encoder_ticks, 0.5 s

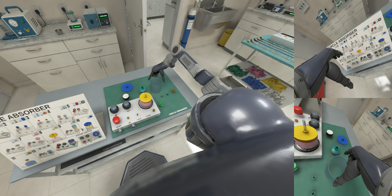R joints 62 69 -71 59 98 -81 -54, 530 -372 113, -13 11 -98, 67 75 -1, 71, tips 15 -12 123, 15 104 124, 6 43 74, -10 40 66, -22 39 60. L joints -91 -67 146 124 83 -114 16, 319 370 309, 0 0 -100, -100 0 0, 96, tips 15 12 123, 21 -106 124, 4 -106 125, -13 -107 122, -28 -104 102. Torso joints 557. Base. Head -30 54. Camera 96 -37 629, 51 -30 -81, -50 -86 0
2755,2835,1238,2716,3162,1130,1429,71,15,-12,123,15,104,124,6,43,74,-10,40,66,-22,39,60,1016,1290,3708,3461,2989,753,2230,96,15,12,123,21,-106,124,4,-106,125,-13,-107,122,-28,-104,102,557,0,0,2048,1704,2661

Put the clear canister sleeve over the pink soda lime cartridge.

2753,2803,1237,2694,3151,1145,1395,48,15,-3,124,15,100,125,6,43,74,-10,40,66,-21,39,59,1016,1290,3708,3461,2989,753,2230,96,15,12,123,21,-106,124,4,-106,125,-13,-107,122,-28,-104,102,557,0,0,2048,1704,2661
